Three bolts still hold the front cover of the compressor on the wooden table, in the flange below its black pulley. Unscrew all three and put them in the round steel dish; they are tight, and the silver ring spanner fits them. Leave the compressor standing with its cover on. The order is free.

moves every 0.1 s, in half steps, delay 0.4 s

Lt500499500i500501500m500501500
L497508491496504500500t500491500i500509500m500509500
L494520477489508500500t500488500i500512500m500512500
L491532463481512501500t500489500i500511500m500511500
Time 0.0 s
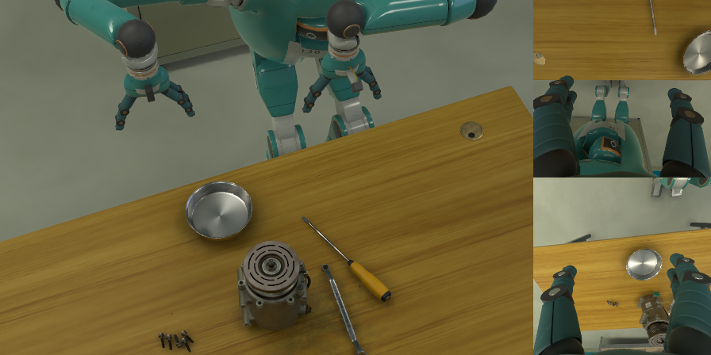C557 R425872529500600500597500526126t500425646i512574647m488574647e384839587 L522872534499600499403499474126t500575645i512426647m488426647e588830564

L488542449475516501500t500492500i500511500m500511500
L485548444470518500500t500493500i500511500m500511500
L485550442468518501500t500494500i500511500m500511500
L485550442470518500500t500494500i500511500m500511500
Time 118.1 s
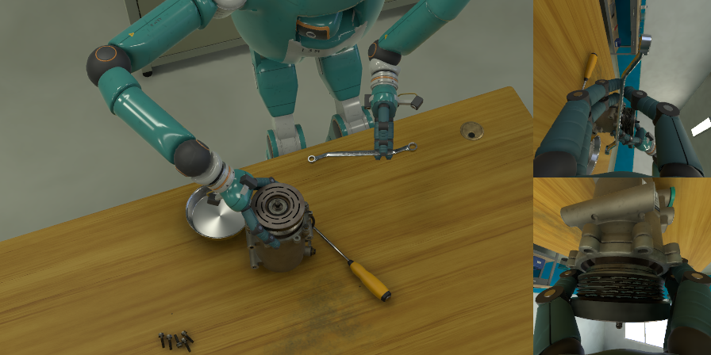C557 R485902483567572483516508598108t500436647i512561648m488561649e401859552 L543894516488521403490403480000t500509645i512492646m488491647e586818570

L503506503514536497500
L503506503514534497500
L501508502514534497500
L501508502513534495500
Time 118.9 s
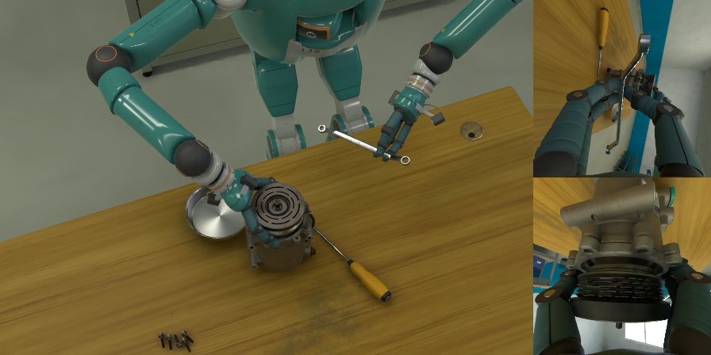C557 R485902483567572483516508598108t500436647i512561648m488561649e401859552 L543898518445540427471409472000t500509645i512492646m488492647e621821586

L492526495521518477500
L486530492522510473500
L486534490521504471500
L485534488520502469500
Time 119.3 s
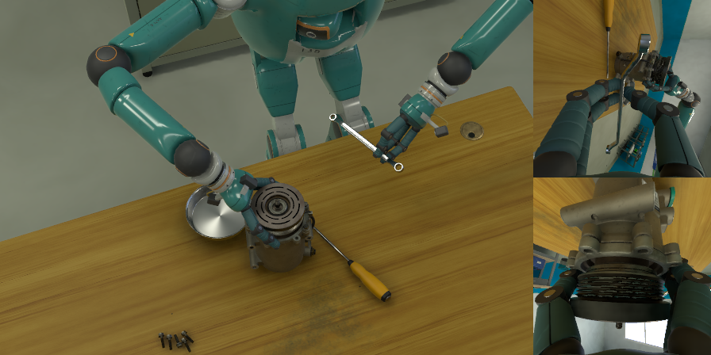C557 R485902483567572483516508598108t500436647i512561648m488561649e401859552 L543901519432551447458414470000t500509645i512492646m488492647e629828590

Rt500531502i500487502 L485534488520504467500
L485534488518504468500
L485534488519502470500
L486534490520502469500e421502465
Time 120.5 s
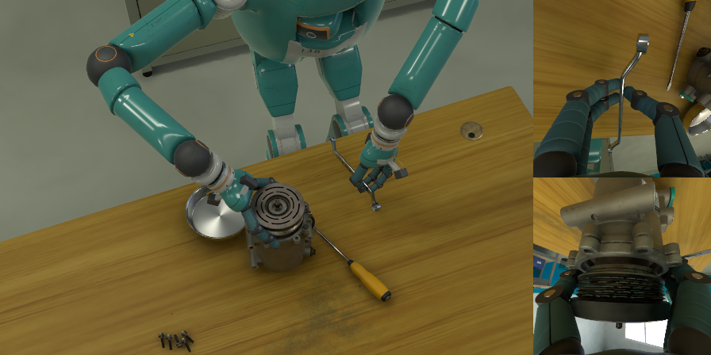C557 R485902482567572483517508598108t500436647i512561648m488561649e401859552 L535926513480597489416477451000t500509645i512492646m488492647e585822568

hold
hold
L502500499500500500500
hold
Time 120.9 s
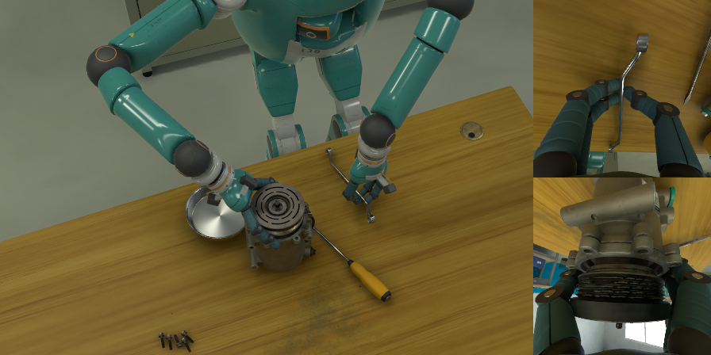C557 R485902482567572483517508598108t500436647i512561648m488561649e401859552 L533935512490599495414489451000t500509645i512492646m488492647e576831563

L500504500
L499508498
L499510498
L500510500
L500508500
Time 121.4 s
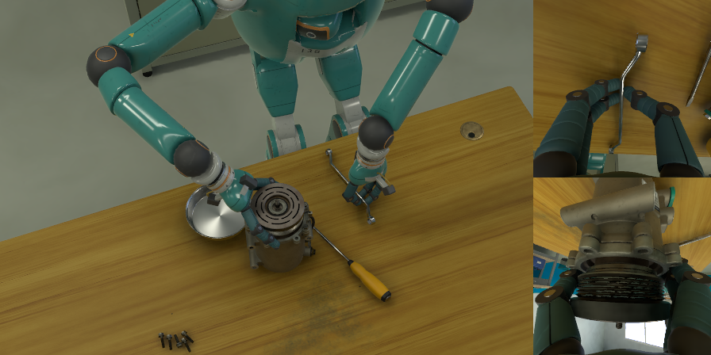C557 R485902482567572483517508598108t500436647i512561648m488561649e401859552 L533936512491599495414489451000t500509645i512492646m488492647e576832562

R500500500500500500500 L500500500
hold
hold
hold
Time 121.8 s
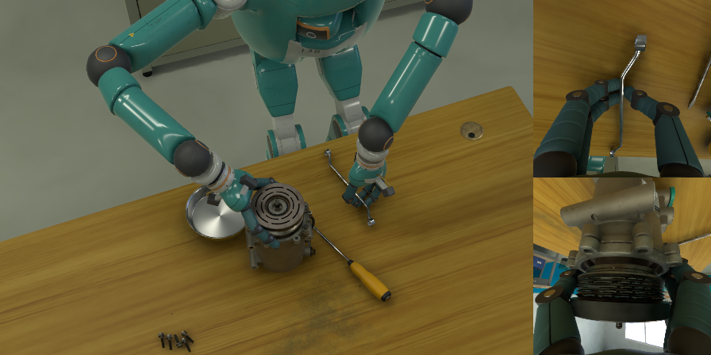C557 R484902482567572483517508598108t500436647i512561648m488561649e401859552 L533937512491599495414489451000t500509645i512492646m488492646e576833562

Ri500488502m500467502
hold
Rt500517503i500493502m500482503 Lt500491496i500507497m500510496
Rt500501500i500499500m500498500 Lt500499500i500501500m500501500
Rt500499500i500501500m500501500 Lt500501500i500499500m500499500
Rt500498500i500502500m500503500 Lt500502500i500497500m500497500
Rt500497501i500504501m500503501 Lt500503499i500496500m500496500
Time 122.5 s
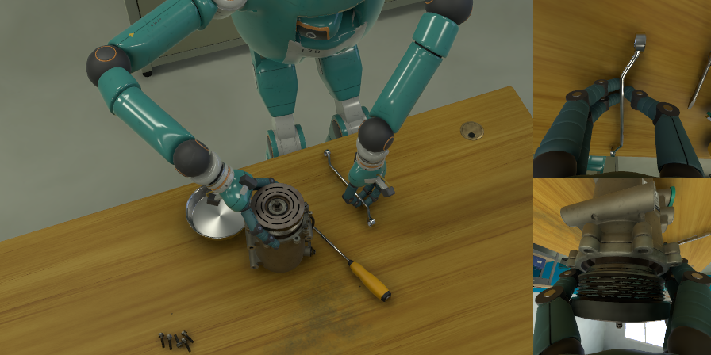C557 R484902482567572483517508598109t500436647i512562648m488561649e401859552 L533937512491599495414489451000t500509645i512492646m488492646e576833562

Rt500497500 Lt500506499i500492500m500491500
Ri500503500 Lt500507499i500491500m500490500
Rt500499500i500501500m500499501 Lt500505500i500491500m500490500
Rm500498501 Li500493501m500492501
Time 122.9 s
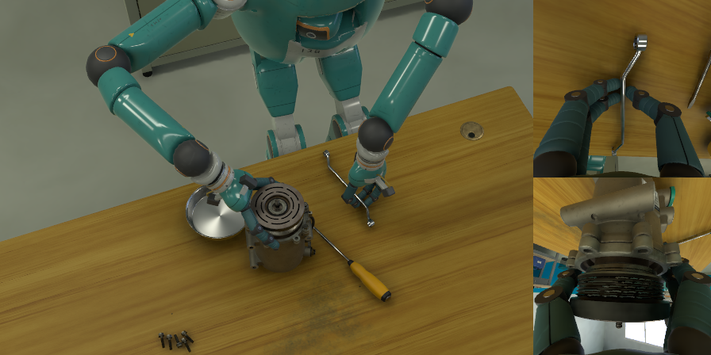C557 R484902482567572483517508598115t500433646i512564648m488564649e401859552 L533937512491599495414489451005t500513646i512490646m488491646e576833562

Lt500500501i500495501m500494501
Rt500502501m500497501 Li500496501
Rm500496501 Li500497501
Rt500503501i500499500
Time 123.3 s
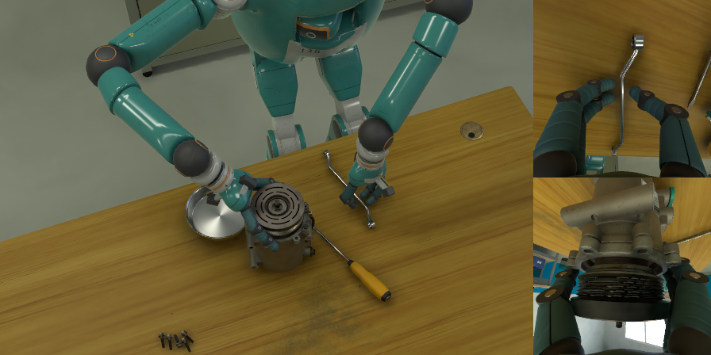C557 R484902482567572483517508598122t500428646i512568649m488568649e401859552 L533937512491599495414489451020t500519645i512482646m488482646e576833562

Rt500502501i500504499m500505498 Li500498501m500498501
Rt500505501i500501499m500505498 Li500499501m500499501
R502502499501496502500t500506502i500499500m500502499 L503492501
R499502498501492504500t500505501i500497501m500497501 L503470501m500500501
R496502500501486504500m500495502 L500452500i500502500m500502500
R493502498500480506500m500498500 L500450500m500503500
R492502496500478506500t500501500i500497501m500499500 L500464500
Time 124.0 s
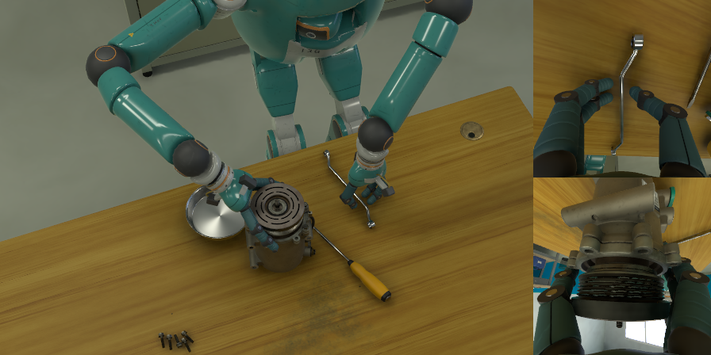C557 R484902482567572483517508598124t500429646i512570648m488570648e401859552 L533937512491599495414489451022t500519646i512480646m488480646e576833562

R492502496500482504500t500501500i500497501m500503499 L499482498
R494502496500486504500t500499500i500496501 Li500501500
Ri500497501m500503499
R499500498500498500500i500498500m500503499
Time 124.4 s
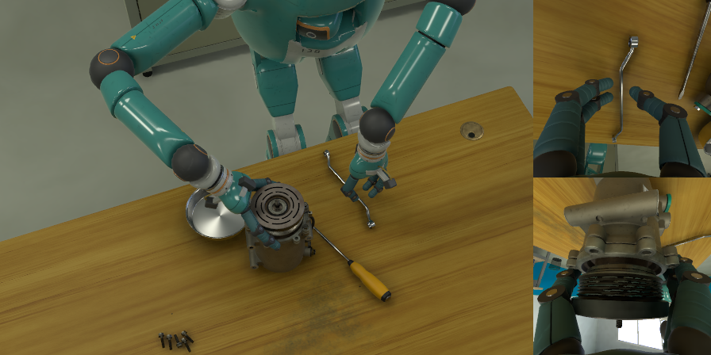C557 R484902483567574490507507599120t500432647i512571647m488567649e403861550 L533928512491599495414489451022t500519646i512480647m488480647e577828564

hold
Ri500499500
Rt500499499
Rt500497499m500500499 L499502492496502501500
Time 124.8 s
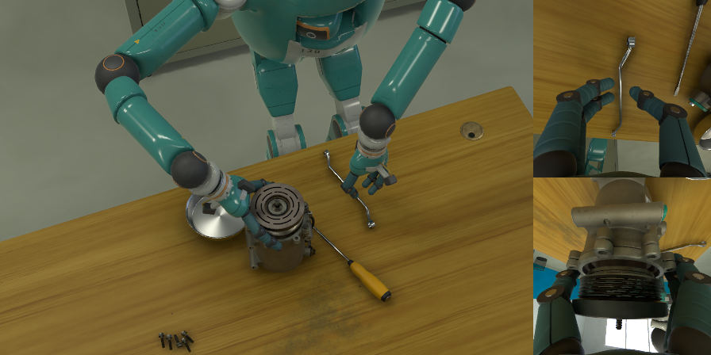C557 R483902483565576497497507600123t500432646i512572647m488570648e405862548 L533926512491599495414489451020t500519646i512482647m488482647e578827564

R500500500 L500500500500500500500
Ri500498500
Ri500498501
Rt500499500i500498501
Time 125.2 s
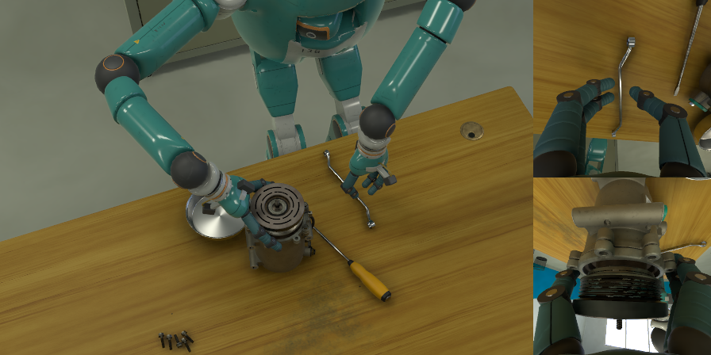C557 R482902482566575496498507600124t500431646i512572646m488572648e405862548 L533926512491599494414489451020t500519646i512482647m488482647e578827564

Ri500498501
Ri500497501
L499500498
L498502490494504502500
L495504476489508504500
Ri500497501 L494504460482514509500
L492504443473520512500
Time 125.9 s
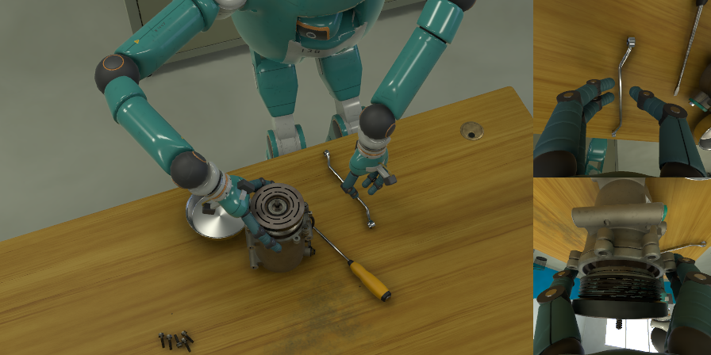C557 R482902483566575496497507600126t500428645i512572646m488571647e405862548 L533926512491599495414489451020t500519646i512482647m488482647e578827564

L490502433464524513500e511512496
L487496426458528513500e507512495
L485488418451532512500
L486482416447534511500
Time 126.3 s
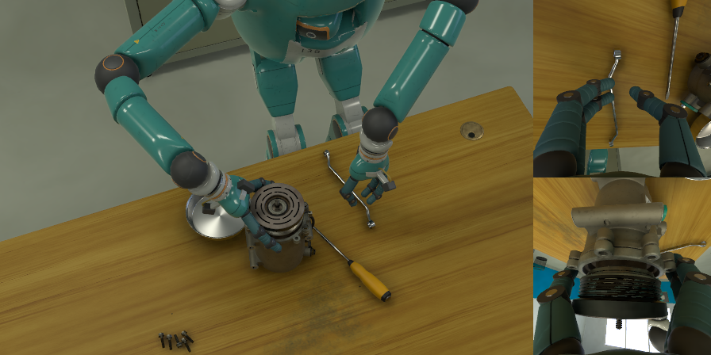C557 R482902483566575496497507600126t500428645i512571646m488571647e405862548 L532927505485598485411480459020t500519646i512482647m488482647e579828564

Ri500497501 L485472420442538511500
L485464426440540510500
L485458435438538506500
L487454447438536506500e511520496
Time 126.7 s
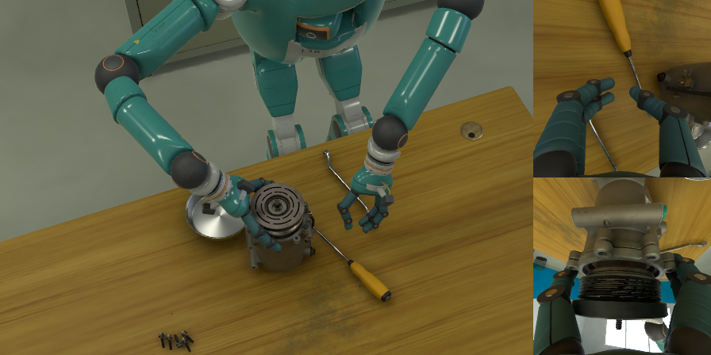C557 R482902483566575497497507600126t500428645i512571646m488571647e405862548 L529925488471586459407464490020t500519646i512482647m488482647e581832563

L486450463437536504500e518524496
L492452473441532503500e518522497
L492454484446528503500
L493460494452524503500
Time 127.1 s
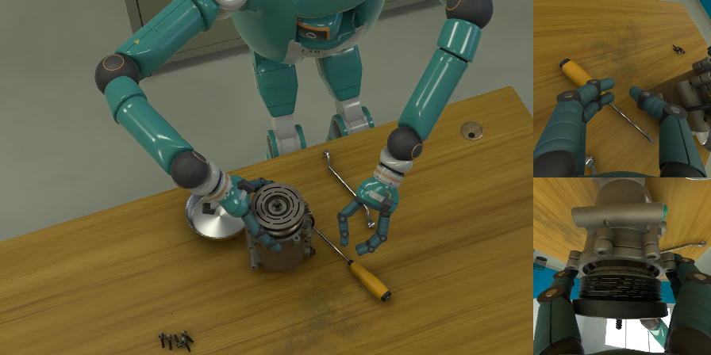C557 R482902483566575496497507600126t500428645i512571647m488571647e405862548 L525916473451561437413464534020t500519646i512482647m488482647e586838562

L496466501458520503500
L498472505467516502500
L500480504477512500500
L499488503485508501500
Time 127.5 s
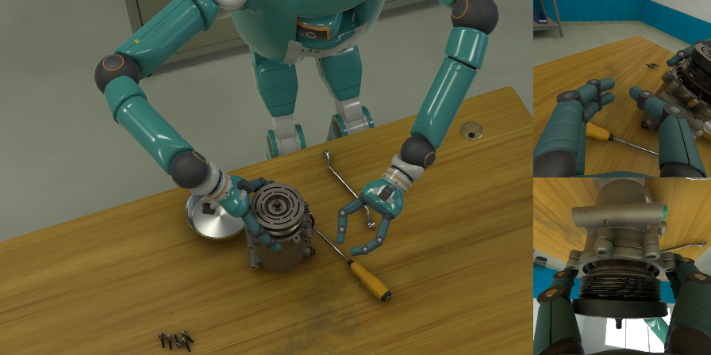C557 R482902483566575496497507600126t500428645i512571647m488571647e405862548 L522905468434531431425484564020t500519646i512482647m488482647e590842561

hold
L500500500
hold
hold
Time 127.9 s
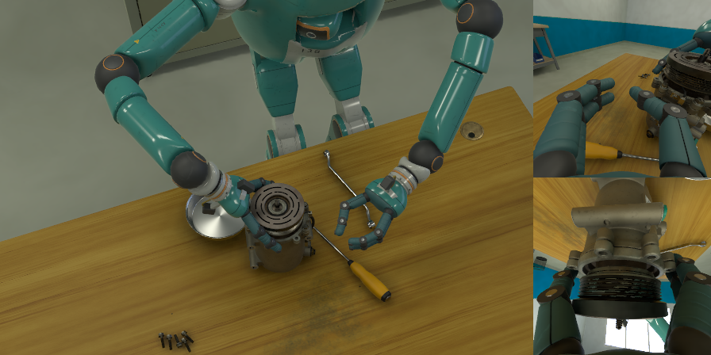C557 R482902483566575496497507600126t500428645i512571647m488571647e405862548 L522899469427515434433499574020t500519646i512482647m488482647e593845561

hold
Rt500502500m500499500 L490502497497500503500
Rt500510500i500499500m500490500 L481504494495500504500
Rt500512500m500488500 L476506492496500506500
Rt500510500m500489500 L476506492496500506500e491532493
Rt500497500m500498500 L478506491496498506500
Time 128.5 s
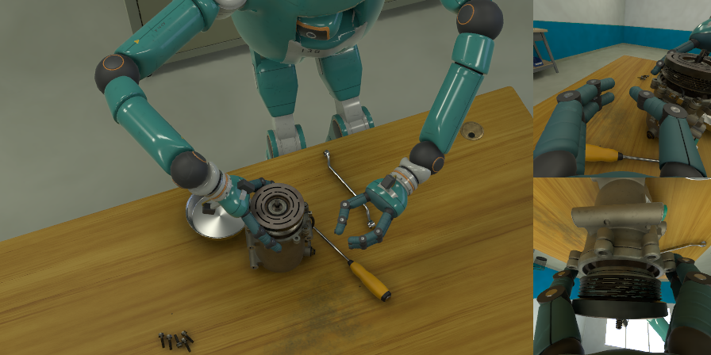C557 R482902483566575496497507600126t500428645i512571647m488571647e405862548 L522899469426514434433500575020t500519646i512482647m488482647e593846561

Rt500507503i500489503m500494502 L478506491496500506500
R500498500500496500500t500520504i500481505m500485503 L476504492494500507500
R499500498500490500500t500530503i500476505m500479503 L478506491493500505500
R501500497500486500500 L478504491496500506500
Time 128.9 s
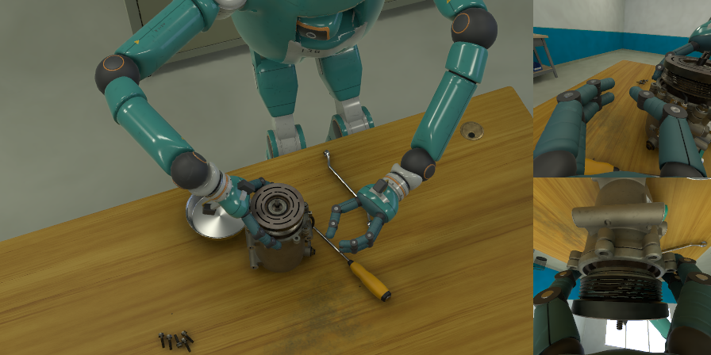C557 R483902482566575497497507600116t500435645i512572646m488563646e405862548 L517900467426508434433500575020t500519646i512482647m488482647e591851560

R501500497500484500500t500530502i500478504m500479502 L480504492496500506500
R501500497500486500500 L486502497
R499500498500488500500
R500500500500490500500
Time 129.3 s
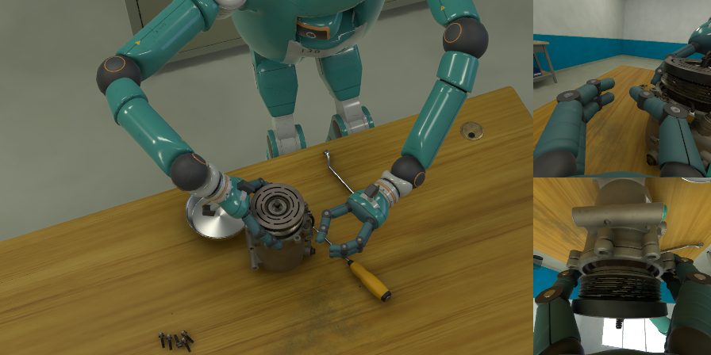C557 R482902482566575499493507600113t500435646i512568647m488561647e406862547 L512901465425502433433500575020t500519646i512482647m488482647e587857558

hold
hold
hold
L498500501
